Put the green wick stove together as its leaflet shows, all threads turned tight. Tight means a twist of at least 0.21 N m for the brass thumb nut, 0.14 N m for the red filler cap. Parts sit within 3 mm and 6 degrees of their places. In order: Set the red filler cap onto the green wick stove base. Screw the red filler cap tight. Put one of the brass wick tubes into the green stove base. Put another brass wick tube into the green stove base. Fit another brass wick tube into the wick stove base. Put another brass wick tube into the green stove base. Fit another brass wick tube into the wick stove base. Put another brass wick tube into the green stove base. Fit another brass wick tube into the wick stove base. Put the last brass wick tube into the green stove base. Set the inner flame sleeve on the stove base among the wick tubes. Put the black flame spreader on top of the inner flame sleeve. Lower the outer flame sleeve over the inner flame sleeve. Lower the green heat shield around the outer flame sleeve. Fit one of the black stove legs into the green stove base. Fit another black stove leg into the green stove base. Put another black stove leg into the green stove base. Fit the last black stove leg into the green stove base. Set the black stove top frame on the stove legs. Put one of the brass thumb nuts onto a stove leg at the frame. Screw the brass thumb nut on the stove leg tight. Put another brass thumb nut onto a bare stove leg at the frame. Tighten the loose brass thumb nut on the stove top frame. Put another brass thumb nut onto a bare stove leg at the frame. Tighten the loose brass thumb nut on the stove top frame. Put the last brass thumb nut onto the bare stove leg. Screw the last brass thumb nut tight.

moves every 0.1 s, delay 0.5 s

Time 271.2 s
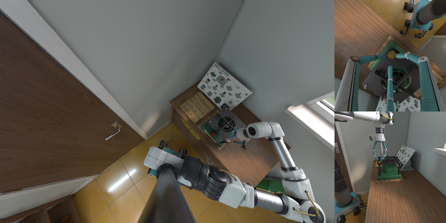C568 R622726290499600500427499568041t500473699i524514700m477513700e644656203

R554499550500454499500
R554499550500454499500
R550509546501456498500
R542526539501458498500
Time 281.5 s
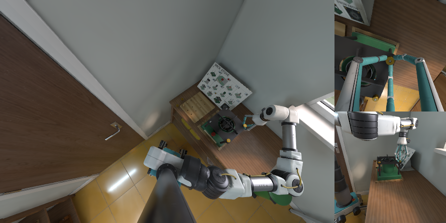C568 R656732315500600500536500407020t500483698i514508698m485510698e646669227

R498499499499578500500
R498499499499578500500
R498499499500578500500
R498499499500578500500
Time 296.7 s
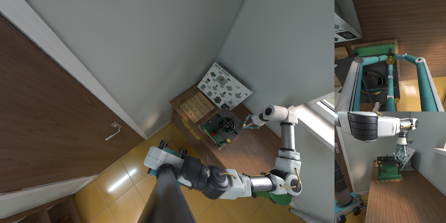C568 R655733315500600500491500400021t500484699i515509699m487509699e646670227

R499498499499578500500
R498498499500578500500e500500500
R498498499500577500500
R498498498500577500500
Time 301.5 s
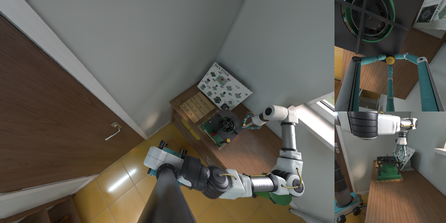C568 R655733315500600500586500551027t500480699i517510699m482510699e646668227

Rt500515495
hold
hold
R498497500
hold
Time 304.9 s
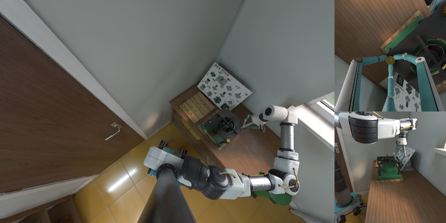C568 R655734315500600500421500561020t500484697i516507698m488510698e645673227

R497497500500522500500t501517495i467495488m519478489
R498497500500521500500t501520493i464495485m523475486
R498498500500516500500t501523491i460494483m526473484
Rt501523491i460495483m525472484
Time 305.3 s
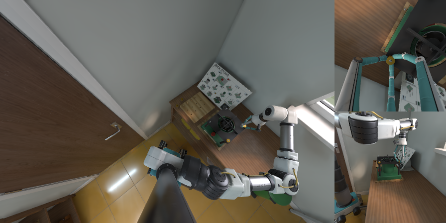C568 R655734315500600500443500582020t500484697i517505698m490513698e645673227

Rt501522492i460496483m525471484
Rt501522492i459496483m525470484
Rt501522492i459497483m524469484
hold
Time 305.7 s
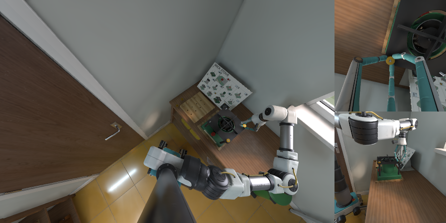C568 R655734315500600500463500593020t500484698i516504698m489513698e645674227

R498497500500503500500t501522492i458499483m524469484
R499497500500507500500
R499497500500512500500t501522492i458499483m524468484
R499498500500515500500
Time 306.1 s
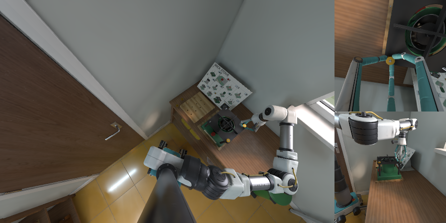C568 R655734315500600500468500595019t500484697i516504698m489512698e645674228

R499498500500513500500t501522492i458500483m524467483
R499497500500509500500
Rt501522492i458501483m524466483
hold
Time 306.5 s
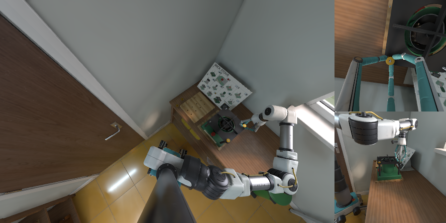C568 R655734315500600500470500595019t500484697i515505698m487511698e645674228

hold
Rt501522492i458501483m524465482
Rt501517495i469495488m523478488
Rt500506498i489500497m507491497
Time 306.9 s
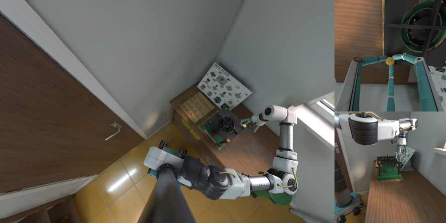C568 R655734315499600500483500599019t500484697i514505698m487511698e645674228

Rt500499500i500501500m499500500
Ri501501500m498500500
Rt500499500i500502500m498500500
Rt500499500i500502500m498501500
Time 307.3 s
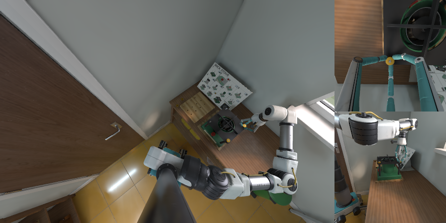C568 R655734315499600500484500599019t500484698i514505698m486510698e645674228

Rt500497500i501503500m497502500
Ri502503499
Rt500499499i501502499
Rt500499500i502502500m498500500
R498497499t500498501i502503501m497499500
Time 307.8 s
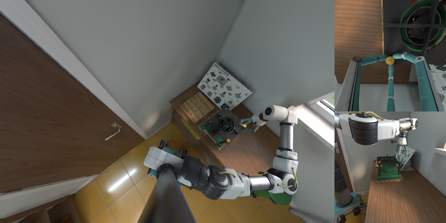C568 R655733315499600500485500599025t500481698i518506699m485512699e645674228

R498489499t500497502m497499501
R495478501500499499500t500496501i503503501m496501501
R482470508500494499500i503502501
R465469517500488500500t500498500
R449476525500483500500t500499500i501501500m499500500
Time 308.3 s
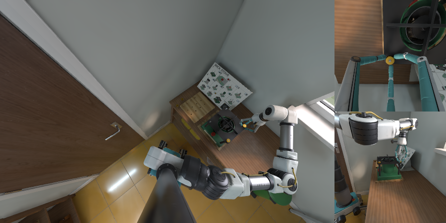C568 R655733315499600500485500599032t500478698i520510698m481513699e645674228

R440484531500480500500
R435491533500479500500e495506538
R433496533500478500500e495501540
R432498533500478500500e495495540
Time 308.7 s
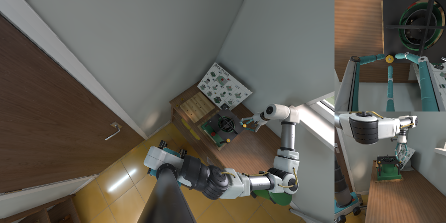C568 R653727317500600500482500598040t500474699i523513699m477514700e645673231

R432500533500478500500e492497543
R433501534500479500500e490496545
R432502534500479501500e487496547
R433503533500479501500e484499547
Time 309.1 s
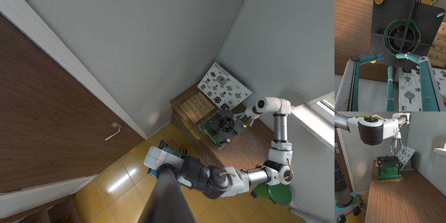C568 R637723325500600500464500593041t500473699i523513699m476514700e644675240

R433504533500478501500e481497549
R433506533501478500500e479494549
R433507533501478500500
R433509533501479500500
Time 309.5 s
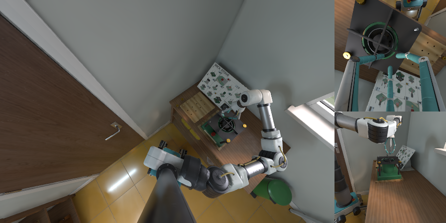C568 R616723335500600500443500582041t500473699i523513699m476514700e641674254

R433510533500479500500
R434513533500479500500
R434514533500479500500
R435517532501479500500
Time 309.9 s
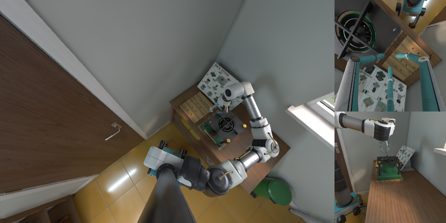C568 R595724346500600499425500566041t500473699i523513699m476514700e636673270

R435520532501479500500
R436524531501479500500
R438528530501479500500
R441533529501480501500
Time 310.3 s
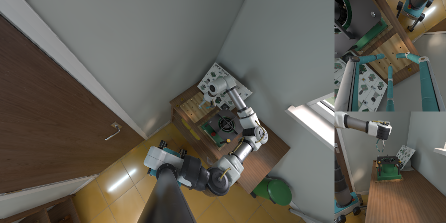C568 R574728356500600499411501546041t500473699i523513699m476514700e625674287

R444539527501480501500
R450546525501481500500
R455552522501482500500
R465558517501485500500
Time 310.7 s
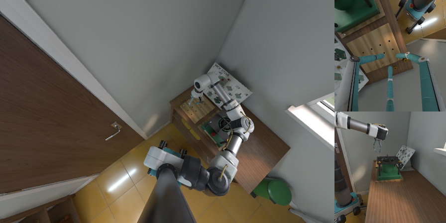C568 R554734366500600499403501525041t500473699i523513699m476514700e611676300

R474558512501487500500
R485551506501490500500
R492539503501493500500
R496524500
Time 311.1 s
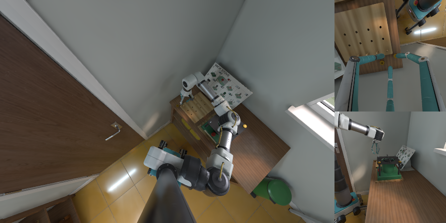C568 R535749376500600499400500500041t500473699i523513699m476514700e592681310

hold
hold
hold
hold
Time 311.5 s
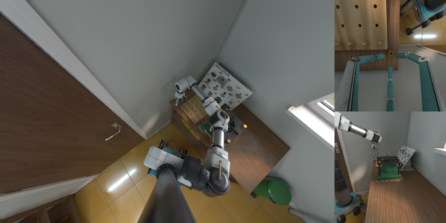C568 R527765380500600499401500487041t500473699i523513699m476514700e585686312

hold
hold
hold
R500500499
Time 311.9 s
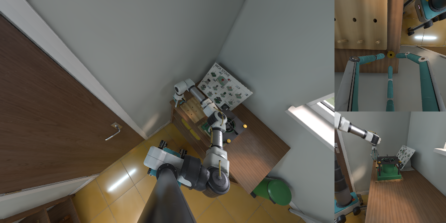C568 R527771380500600500401500483041t500473699i523513699m476514700e583689311

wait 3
R498508499500498500500
R497516498500497500500
R497522498500497500500
R498522499t500502500i498499500m503498500
R499515499t500508500i493496500m507496500
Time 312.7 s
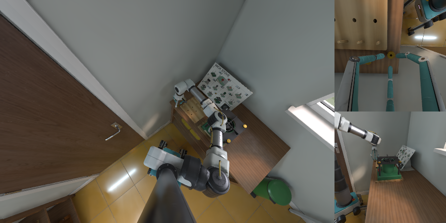C568 R527771380500600500401500484041t500473699i523513699m476514700e583689311

R499508499500499500500t500511500i490494500m511494500
Rt500501499i498499499m503498499
Rt500504498i493496497m506496497
Rt500509496i488492495m510494495
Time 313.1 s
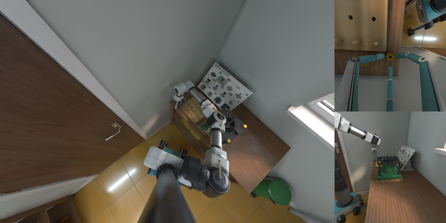C568 R526777379500600500402500481040t500473699i523513699m477513700e582691310

R499498500t500511497i487491496m512493496
R499489500500497500500t500511497i488490496
R499476499500493500500t500507499i493492498m504498499
R500458498500482500500
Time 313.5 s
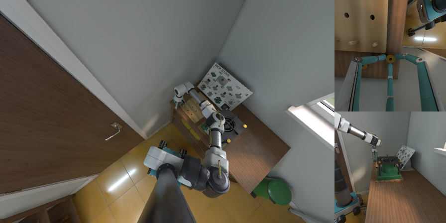C568 R526779379500600500402500480027t500479699i518511699m485509699e581692310

R502444496500470500500i493491497m503498499
R507434493500457500500
R512430489500449499500
R516431484500442499500t500509497i490490496m506496498
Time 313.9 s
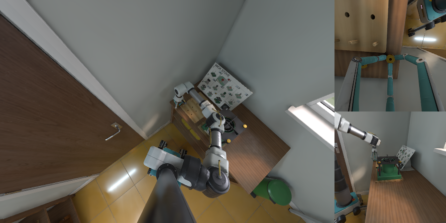C568 R526778379500600500402500479021t500481698i516511699m489506697e581692310

R520435480500438500500t500510497i488489495m507495497
R524442477499436500500t500511497m508495497
R528449474499435500500i488488495
R530456472499435500500
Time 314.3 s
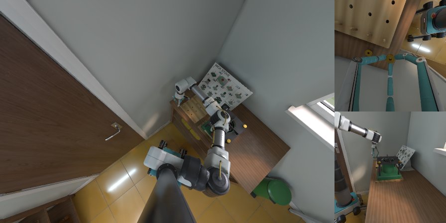C568 R528758378500600500419500441022t500480699i517510699m489507697e589682312

R531462471500434500500
R532467470500434500500
R533472470500434499500
R534476469500434499500
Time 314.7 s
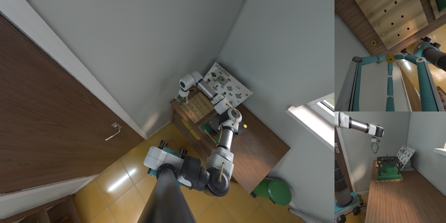C568 R535741372500600500466500406021t500481699i517510699m490506697e597673310

R534479469499434499500
R534482468499434499500i488487495
R534485468499434500500
R535487468499434500500
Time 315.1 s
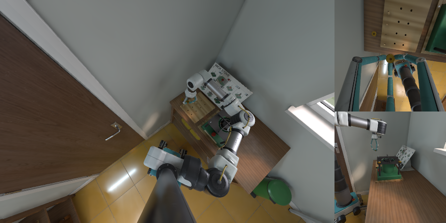C568 R545729364500600501537501407021t500481699i517510699m490506697e609665304

R535489468499434500500
R535491468500434500500
R535493468500435500500m506496498
R535494468500435500500
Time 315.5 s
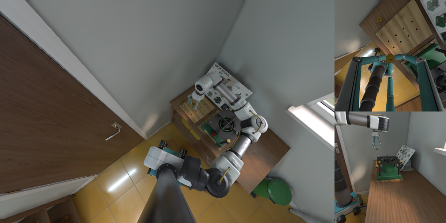C568 R558722353500600500593500464021t500481699i517509699m490506697e623660293

R535495468500434499500
R535497468500434499500
R535498468499434499500
R535500468499435499500
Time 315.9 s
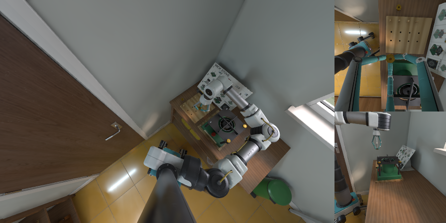C568 R568720344500600500597500526021t500481699i517509699m490506697e630658284

R533501469499438500500
R525506476499451500500i488487495m505496498
R516510483500466500500
R507509491500481499500
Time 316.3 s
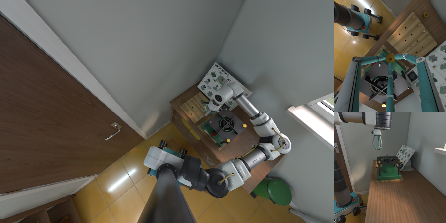C568 R580719335500600501555499583021t500481699i517509699m490506697e638658271

Rt500509498i490488496m502498499
Rt500507498i492491496m499499500
Rt501508498
R499499500
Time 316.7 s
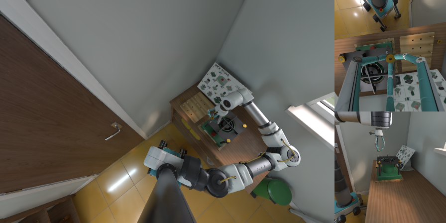C568 R590720326499600500491500600021t500481699i517509699m490506697e644658256

Ri492491497
R498502499
R496508497
R495514496
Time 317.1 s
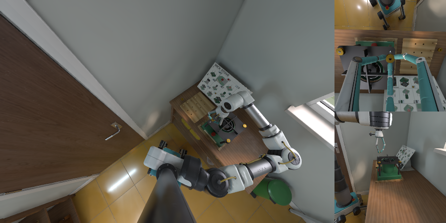C568 R591722325500600500484500599022t500480699i517509699m488506698e644658254

R495518497
R496517498
R498515499
R499512499
R499513499
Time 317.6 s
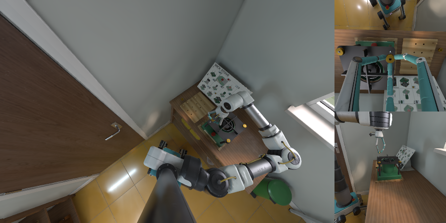C568 R591723325500600500484500599022t500480699i517510699m488506698e644659254

R499511499
hold
R499503500500500500500
Rt501509498i490490496m503498499
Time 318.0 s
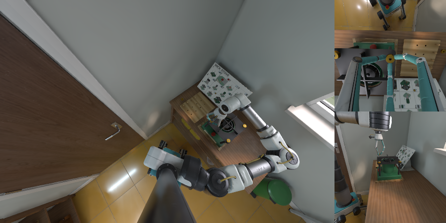C568 R590729324500600500484500599022t500480699i517510699m488506698e644661254

Rt501510497i489489495m504497498
Rt501511497i488487495m506497498
R499500499500504500500t501514495i484485493m509495496
R499500498500524500500t501517494i480482491m514492494
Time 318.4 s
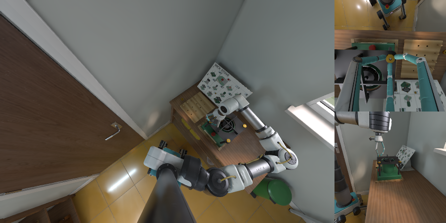C568 R590732324500600500484500599022t500480699i517510699m488506698e644663254

R499500497500547500500t501517494m514492494e502498494
R499500496500565500500t501517494i479481490
R498499496500573500500t501517494
R498499496500577500500t501517495i480482491
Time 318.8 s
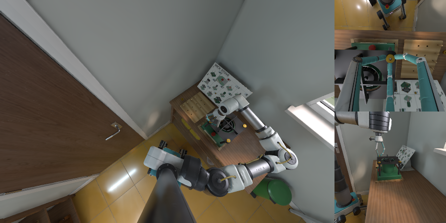C568 R591733324500600500484500599021t500481699i517509699m490505697e644663254

R497500496500578500500
R496500497500578500500t501510497i486486494m505497498
R495500497500578500500t501512497i484485494m506496498
R495499498500578500500t501515496i481483492m508494497
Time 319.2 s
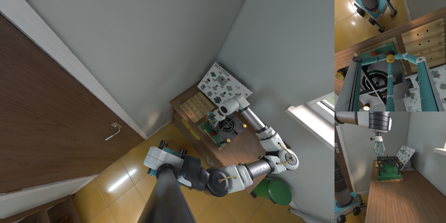C568 R591733323500600500532500595020t500482698i517509699m491505697e644662253

R495500499500578500500t501517494i479482490m512493495e500500499
R495500499500578500500t501518494i479481490m513493495e499502500
R495500500500578500500t501518494e500502499
R495500501500578500500t501517495i480482491e498504502
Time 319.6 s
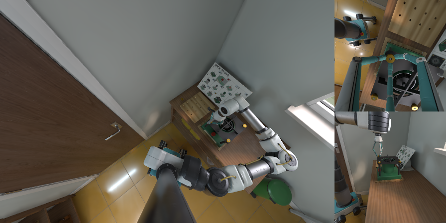C568 R590733322500600500592500538020t500481698i518509699m490505697e644664252

R495500502500578500500e499504501
R496500503500578500500e499504501
R497500503500578500500
R498500503500579500500
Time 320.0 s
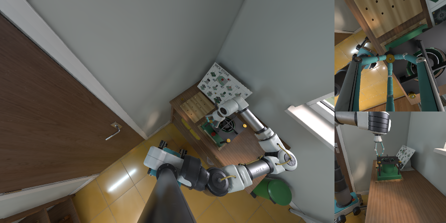C568 R589733322500600500589500455020t500481698i517509699m490505697e644664252

R498500504500579500500
R499500504500578500500
R500500503500578500500t501517494m511493495
R501500503500578500500e500504498
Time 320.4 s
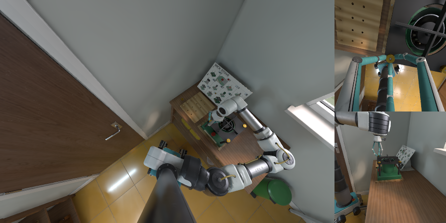C568 R588733322500600500525500403020t500481698i517509699m490505697e644666254

R502500502500578500500
R502499502500578500500t501516495
R502499501500578500500
R503500500500579500500e501502495
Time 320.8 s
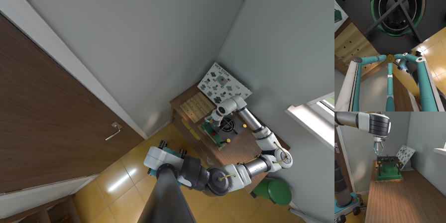C568 R588733324500600500434500425020t500481698i517509699m490505697e643668255

R503500499500575500500t501512497i485486494m508495497
R502500499500555500500t500504499i495495498m503498499
Rt500499500i501500500m499500500
Rt500499500i501500500m499500500
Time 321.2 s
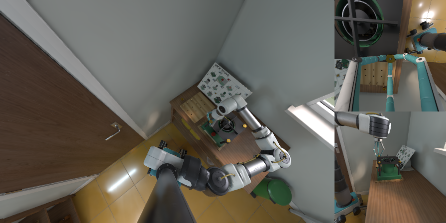C568 R589733324500600500400500500020t500481698i517509699m490505697e643669255

R498499499500504500500t500498500i501500500m498500500
R498499499t500498500i501501500m498501500
Rt500497500i502501500m498501500
Rt500499500
